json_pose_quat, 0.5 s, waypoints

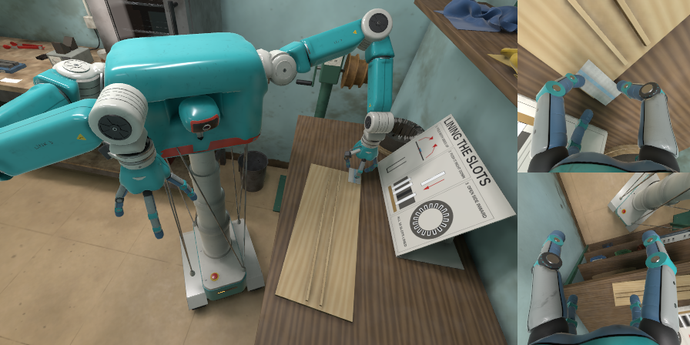R 401 -124 1185, 0 0 -100, 0 100 0, 126, tips 0 -73 123, 72 0 123, 0 72 123, -72 0 123. L 228 559 947, -6 3 -100, -59 -81 1, 52, tips 0 33 123, 43 0 124, 0 -33 123, -100 0 105. Base. Camera 767 -35 1605, -66 24 -71, 31 95 3
{"right": {"position": [0.401, -0.124, 1.185], "rotation": [0.001, 0.000, -1.000, 0.001], "gripper": 0.126, "thumb": [0.000, -0.073, 0.123], "index": [0.072, 0.000, 0.123], "middle": [0.000, 0.072, 0.123], "ring": [-0.072, 0.000, 0.123]}, "left": {"position": [0.228, 0.559, 0.947], "rotation": [0.007, -0.950, 0.310, 0.034], "gripper": 0.052, "thumb": [0.000, 0.033, 0.123], "index": [0.043, 0.000, 0.124], "middle": [0.000, -0.033, 0.123], "ring": [-0.100, 0.000, 0.105]}, "base": [0.000, 0.000, 0.000]}

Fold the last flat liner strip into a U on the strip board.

{"left": {"position": [0.219, 0.565, 0.936], "rotation": [-0.010, -0.952, 0.307, -0.013], "gripper": 0.053, "index": [0.041, 0.000, 0.123], "middle": [0.000, -0.032, 0.123], "ring": [-0.101, 0.000, 0.104]}}
